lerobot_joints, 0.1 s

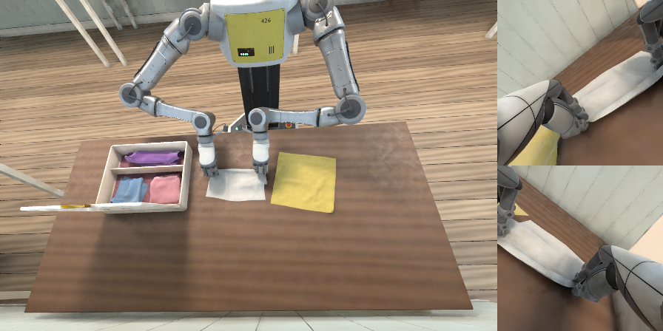R joints 30 58 -68 129 0 -74 86, 537 -215 22, 17 1 -98, 98 0 17, 0, tips 17 42 135, 25 56 136, 6 57 135, -11 57 131. L joints 62 28 -95 118 11 -94 111, 537 -20 23, 17 0 -99, -99 1 -17, 0, tips 17 -42 134, 25 -57 137, 6 -59 135, -11 -59 131. Torso joints 714. Base. Camera 997 13 999, -44 -7 -89, 2 100 -9
{"right_j1.pos": 29.9, "right_j2.pos": 58.1, "right_j3.pos": -67.8, "right_j4.pos": 129.2, "right_j5.pos": -0.1, "right_j6.pos": -73.8, "right_j7.pos": 86.3, "right_grip.pos": 0, "right_thumb_x.pos": 16.9, "right_thumb_y.pos": 41.5, "right_thumb_z.pos": 135.2, "right_index_x.pos": 25.0, "right_index_y.pos": 56.1, "right_index_z.pos": 136.3, "right_middle_x.pos": 6.3, "right_middle_y.pos": 56.9, "right_middle_z.pos": 135.4, "right_ring_x.pos": -11.3, "right_ring_y.pos": 57.3, "right_ring_z.pos": 131.5, "left_j1.pos": 61.7, "left_j2.pos": 28.3, "left_j3.pos": -95.4, "left_j4.pos": 118.0, "left_j5.pos": 10.9, "left_j6.pos": -93.8, "left_j7.pos": 111.0, "left_grip.pos": 0, "left_thumb_x.pos": 17.1, "left_thumb_y.pos": -41.9, "left_thumb_z.pos": 134.3, "left_index_x.pos": 24.6, "left_index_y.pos": -57.1, "left_index_z.pos": 136.6, "left_middle_x.pos": 6.3, "left_middle_y.pos": -58.8, "left_middle_z.pos": 135.4, "left_ring_x.pos": -11.3, "left_ring_y.pos": -59.0, "left_ring_z.pos": 131.2, "t1.pos": 713.8, "forward.pos": 0.0, "left.pos": 0.0, "turn_left.pos": 0.0}

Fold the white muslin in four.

{"right_j1.pos": 29.9, "right_j2.pos": 58.6, "right_j3.pos": -67.5, "right_j4.pos": 130.1, "right_j5.pos": 0.3, "right_j6.pos": -74.3, "right_j7.pos": 86.2, "right_grip.pos": 2, "right_thumb_x.pos": 17.0, "right_thumb_y.pos": 41.5, "right_thumb_z.pos": 134.2, "right_index_x.pos": 25.0, "right_index_y.pos": 66.1, "right_index_z.pos": 135.3, "right_middle_x.pos": 6.3, "right_middle_y.pos": 60.9, "right_middle_z.pos": 135.4, "right_ring_x.pos": -11.3, "right_ring_y.pos": 61.3, "right_ring_z.pos": 131.5, "left_j1.pos": 61.9, "left_j2.pos": 28.5, "left_j3.pos": -95.0, "left_j4.pos": 118.8, "left_j5.pos": 11.4, "left_j6.pos": -94.4, "left_j7.pos": 110.8, "left_grip.pos": 6, "left_thumb_x.pos": 16.1, "left_thumb_y.pos": -37.9, "left_thumb_z.pos": 134.4, "left_index_x.pos": 25.6, "left_index_y.pos": -65.1, "left_index_z.pos": 134.6, "left_middle_x.pos": 6.3, "left_middle_y.pos": -61.8, "left_middle_z.pos": 135.4, "left_ring_x.pos": -11.3, "left_ring_y.pos": -63.0, "left_ring_z.pos": 131.2, "t1.pos": 713.8, "forward.pos": 0.0, "left.pos": -0.1, "turn_left.pos": 0.0}
